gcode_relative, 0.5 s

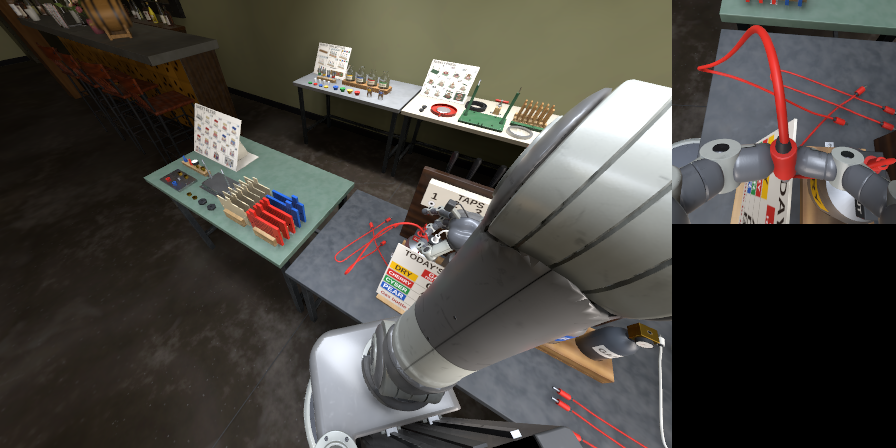R 348 -186 1126, 48 45 -75, 71 -70 4, 11, tips 0 -18 157, 30 95 176, 0 17 159, -30 106 172. Base. Camera 14 142 1669, 62 -12 -77, -19 -98 0

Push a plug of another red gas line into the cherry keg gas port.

G91 G1 X-9.0 Y-108.7 Z-21.0 A8.3 B-8.0 C-26.3 S0.0
M100 (middle) 0.0 -1.0 -1.2
